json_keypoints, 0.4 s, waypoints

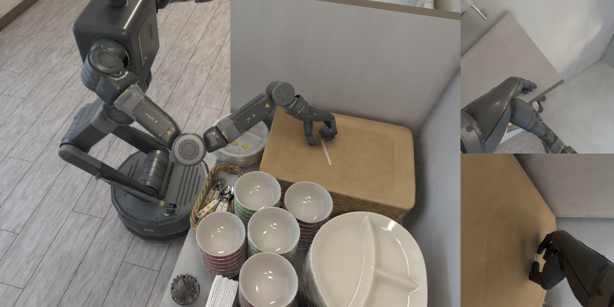R 690 -235 160, 39 -58 -72, 83 55 0, 8, tips 18 30 107, 18 64 108, 6 43 74, -10 40 66, -21 39 60. L 345 54 442, -38 -92 7, -93 37 -4, 96, tips 15 12 123, 21 -106 124, 4 -106 125, -13 -107 122, -28 -104 102. Camera 492 -954 983, -8 61 -78, 99 13 0
{"right": {"points": [643.9, -165.4, 245.8, 678.4, -242.8, 159.7, 702.1, -227.2, 159.9], "thumb": [17.7, 30.2, 106.6], "index": [18.2, 63.8, 108.2], "middle": [6.4, 43.3, 74.0], "ring": [-9.8, 40.3, 66.1], "little": [-21.2, 39.1, 59.6]}, "left": {"points": [389.8, 165.3, 434.6, 290.9, 76.1, 440.4, 398.4, 32.7, 444.5], "thumb": [15.0, 11.9, 123.1], "index": [21.1, -105.6, 124.2], "middle": [4.0, -106.2, 125.3], "ring": [-12.6, -106.9, 121.5], "little": [-28.2, -104.4, 102.2]}}

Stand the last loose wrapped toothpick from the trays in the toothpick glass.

{"right": {"points": [643.7, -165.2, 243.4, 680.4, -241.3, 157.3, 699.8, -228.4, 157.4], "thumb": [17.1, 35.6, 106.1], "index": [17.7, 58.2, 107.4], "middle": [6.4, 43.3, 74.1], "ring": [-9.8, 40.3, 66.2], "little": [-21.7, 39.2, 59.1]}, "left": {"points": [389.7, 165.5, 434.7, 290.8, 76.3, 440.3, 398.3, 32.9, 444.6]}}
